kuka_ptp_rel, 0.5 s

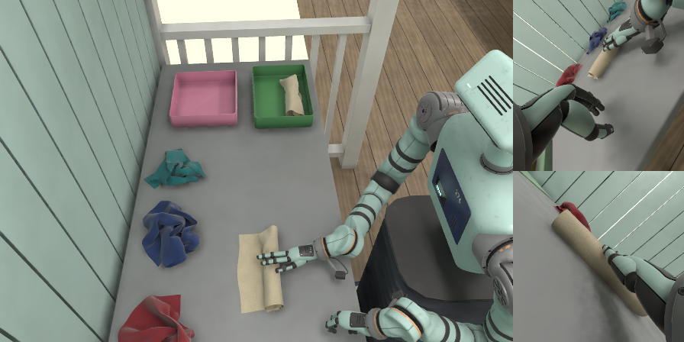R joints 20 7 -48 100 -21 -75 82, 472 5 -12, 49 2 -87, 87 4 49, 25, tips 47 88 61, 23 120 82, 4 130 84. L joints -9 2 -3 144 43 -104 22, 338 201 38, 8 -2 -100, -96 26 -9, 27, tips 13 -20 104, 18 -59 106, 3 -60 105. Torso joints 237. Base. Camera 542 549 1067, 0 -65 -76, -100 2 -2

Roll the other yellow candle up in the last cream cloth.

R: PTP_REL {A1 4.85, A2 -0.94, A3 2.70, A4 -4.95, A5 2.33, A6 1.72, A7 -0.60}
R: GRIP(22.4)
R: SET_thumb({thumb_x -0.4, thumb_y 0.5, thumb_z 0.9})
R: SET_index({index_x -0.1, index_y 1.1, index_z -1.7})
R: SET_middle({middle_x 0.0, middle_y -0.6, middle_z -0.7})
L: PTP_REL {A1 0.03, A2 -0.04, A3 0.00, A4 0.16, A5 0.06, A6 -0.20, A7 0.09}
L: GRIP(27.6)
